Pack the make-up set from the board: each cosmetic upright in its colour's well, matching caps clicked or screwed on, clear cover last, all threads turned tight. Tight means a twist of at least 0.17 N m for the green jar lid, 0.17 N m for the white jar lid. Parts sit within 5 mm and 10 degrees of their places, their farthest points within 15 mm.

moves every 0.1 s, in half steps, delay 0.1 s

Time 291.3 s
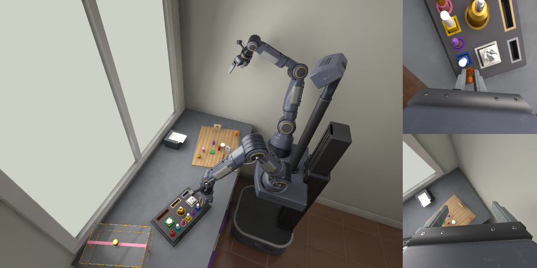C544 R557667577469588536576500565105e644650543 L505783402484598492459501591017e559661401

hold
hold
hold
L502482499
L502452499
L504424505
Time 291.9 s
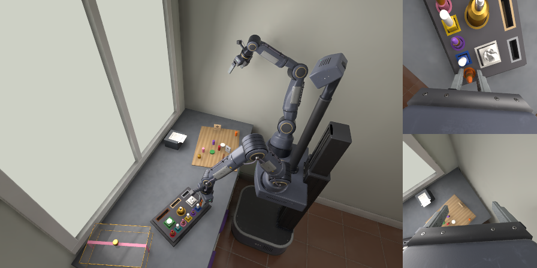C544 R557667577469588536576500565105e644650543 L505782402485598492459501591029e560661401

L509408514502502499500
L519416540501508498500
L532444572501518498500
L541472594501528496500
L546486601501534496500
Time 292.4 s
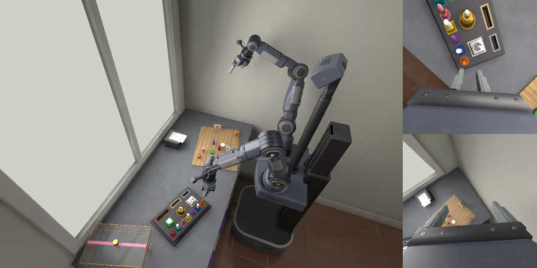C544 R557667577469588536576500565105e644650543 L509763410485599494465500594029e574653399

L546494603501536496500
L546498603501536496500
L549500604500538494500
L549500604500538494500
L546500603503536495500
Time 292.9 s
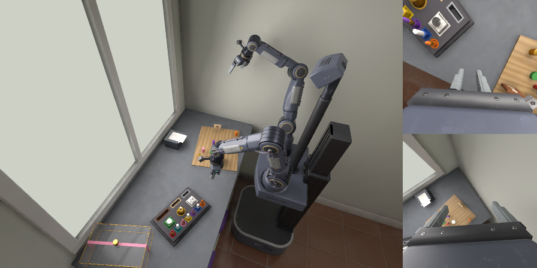C544 R557667577469588536576500565105e644650543 L521761438488599499497501600029e575652404

L546500603500536494500
L546500601500536494500
L546498601501538496500
L548498600499538496500
L548498602498536494500
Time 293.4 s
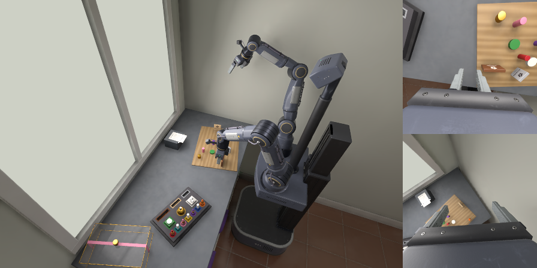C544 R557667577469588536576500565105e644650543 L532762465493600502531501595029e570653414

L546502601498536494500
L545504599498536494500
L547510599499536496500
L544518597499534496500
L538532584499528496500e474536573
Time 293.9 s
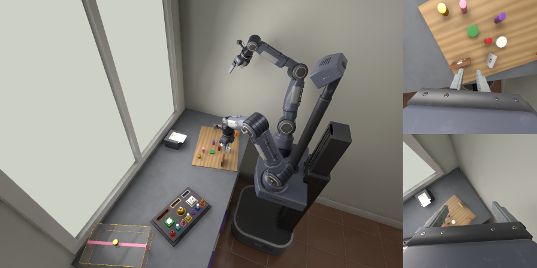C544 R557667577469588536576500565105e644650543 L544763492498600500561501579029e564657432

L529550560499516498500
L517550535
L508534512
L502516499
hold
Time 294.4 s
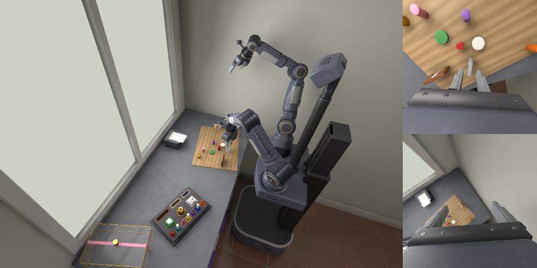C544 R557667577469588536576500565105e644650543 L551773507500600499571500570029e560665447

L499500498500502500500
hold
hold
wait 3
L499498496
hold
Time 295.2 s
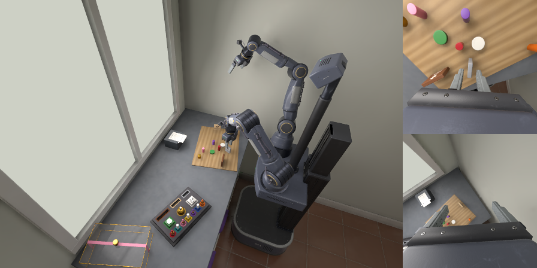C544 R557667577469588536576500565105e644650543 L551774507500600500572500570029e559666447

hold
hold
L501518498
L501536498502498501500
L501540498
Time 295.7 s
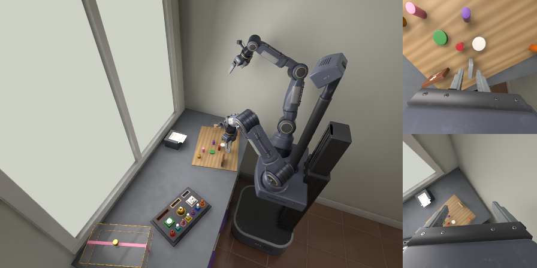C544 R557667577469588536576500565105e644650543 L550777507500600500571500570029e559666448

L504534499
L502524499
L501512498
L501504498
L501500498
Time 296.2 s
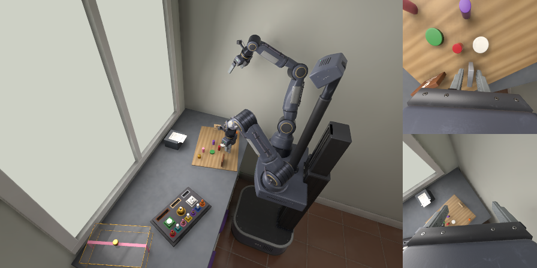C544 R557667577469588536576500565105e644650543 L551783507499600500571500570029e557669452

hold
hold
hold
L502498499500500500471
hold
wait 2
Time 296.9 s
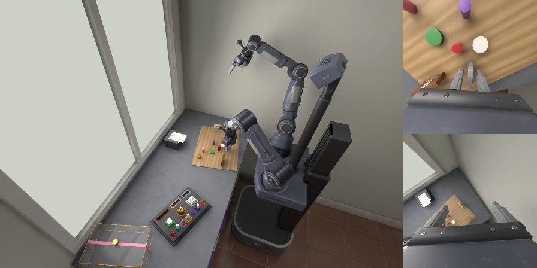C544 R557667577469588536576500565105e644650543 L551783507499600500571500570029e557669452

hold
hold
hold
hold
L499484498
L499458498
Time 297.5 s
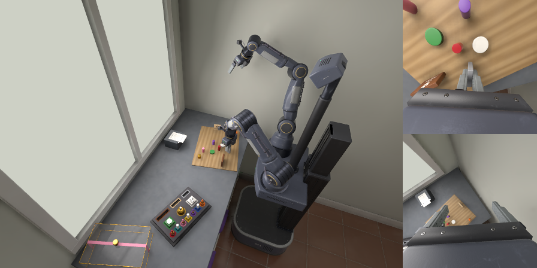C544 R557667577469588536576500565105e644650543 L551783507499600500571500570010e557669452

L492434488500496500500
L480420469500486500500
L464428450500476500500
L454452439500468500500
L448472432500464500500
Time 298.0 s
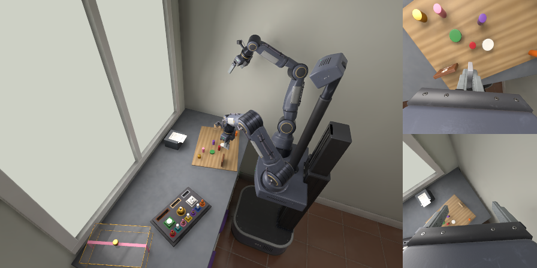C544 R557667577469588536576500565105e644650543 L545767500499600501562500579010e561662440

L450484432500464500500
L448492432500462500500
L448496432500462500500
L447498430498462501500
L447498430498462501500
